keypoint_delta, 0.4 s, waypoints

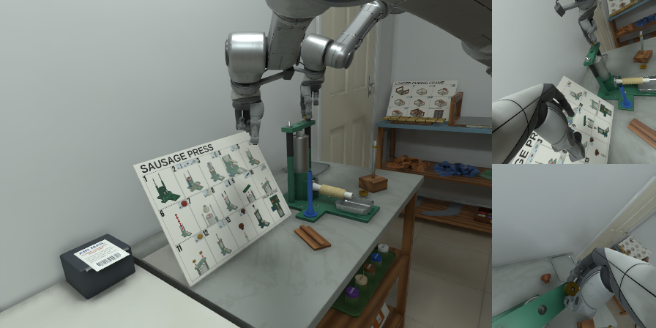R 197 174 1078, -1 100 0, 10 1 100, 23, tips 15 29 134, 26 68 135, 6 70 135, -12 46 60. L 8 180 768, 1 100 0, 9 0 -100, 19, tips 16 -26 122, 17 -75 124, 7 -47 80, -11 -44 71. Base. Camera 1202, -2 30 96, 100 7 0

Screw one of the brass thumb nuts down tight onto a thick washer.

R499500499494500521514500484t501515496i499496499m500494498r500500500 L500500500501500496500500505t500500500i500501500m500500500r500500500 B500500500
